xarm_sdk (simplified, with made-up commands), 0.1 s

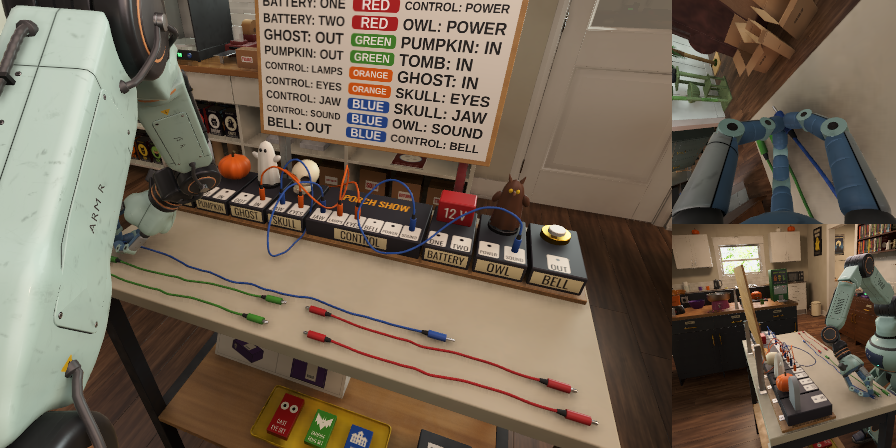R 388 406 22, -22 71 -67, 18 -65 -74, 3, tips 0 -8 142, 10 2 143, -10 0 142. Base. Camera -41 -224 491, 77 30 -56, 36 -93 0
arm.set_servo_cartesian([387.6, 406.3, 22.2, -132.1, 1.1, 16.5])
arm.set_gripper_position(16)
arm.move_thumb(0.0, -7.6, 141.5)
arm.move_index(9.9, 1.9, 142.7)
arm.move_middle(-10.3, 0.4, 142.4)
base.move(0.0, 0.0, 0.0)

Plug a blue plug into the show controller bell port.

arm.set_servo_cartesian([390.8, 388.0, 52.9, -134.8, -1.9, 19.5])
arm.set_gripper_position(0)
arm.move_thumb(0.0, -1.3, 137.8)
arm.move_index(-7.6, -3.2, 132.0)
arm.move_middle(8.7, -3.8, 131.3)
base.move(0.0, -0.1, 0.0)
